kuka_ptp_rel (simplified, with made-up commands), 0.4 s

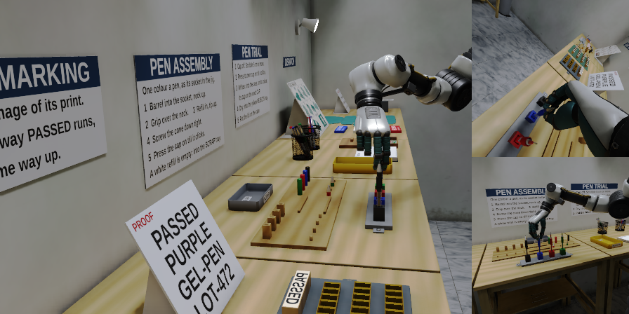R joints 17 27 92 52 -82 -41, 495 -319 129, -1 0 -100, 72 70 -1, 1, tips 14 38 124, 24 55 126, 6 53 125, -10 40 63, -21 39 57. Torso joints 457. Base. Camera 1478 355 394, -62 -76 -20, -77 64 -5

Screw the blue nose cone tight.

PTP_REL {A1 -5.43, A2 -12.38, A3 6.93, A4 -39.39, A5 4.29, A6 44.15}
GRIP(0.0)
SET_index({index_x -0.8, index_y -0.9, index_z -0.1})
SET_ring({ring_x 0.1, ring_y -0.1, ring_z -2.9})
SET_little({little_x 0.5, little_y -0.3, little_z -1.2})
